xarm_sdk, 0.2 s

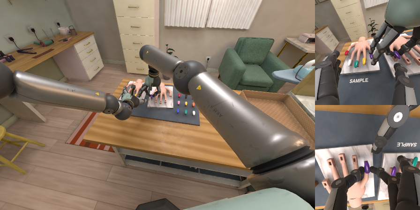R 730 -94 901, 3 10 -99, 27 96 11, 9, tips 0 -15 144, 23 78 145, 0 12 146, -23 79 145. L 709 9 930, 88 -24 -41, -37 -88 -29, 126, tips 0 76 145, 23 -74 147, 0 -74 147, -23 -74 147. Camera 136 -15 1415, 69 -14 -71, -19 -98 0
right.set_servo_cartesian([729.7, -94.1, 900.9, 173.8, 0.0, 164.3])
right.set_gripper_position(61)
right.move_thumb(0.0, -14.6, 144.3)
right.move_index(23.0, 77.7, 145.4)
right.move_middle(0.0, 12.1, 145.6)
right.move_ring(-23.0, 79.0, 145.0)
left.set_servo_cartesian([708.5, 8.8, 929.8, -144.2, -60.0, -54.9])
left.set_gripper_position(850)
left.move_thumb(0.0, 75.7, 144.9)
left.move_index(23.0, -74.0, 146.6)
left.move_middle(0.0, -74.0, 146.6)
left.move_ring(-23.0, -74.0, 146.6)

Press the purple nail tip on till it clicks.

right.set_servo_cartesian([729.6, -94.2, 898.1, 174.0, -0.6, 164.1])
right.set_gripper_position(0)
right.move_thumb(0.0, -9.4, 142.5)
right.move_index(23.0, 77.3, 145.6)
right.move_middle(0.0, 5.1, 143.6)
right.move_ring(-23.0, 78.4, 145.0)
left.set_servo_cartesian([721.8, -0.9, 929.9, -144.3, -60.0, -54.9])
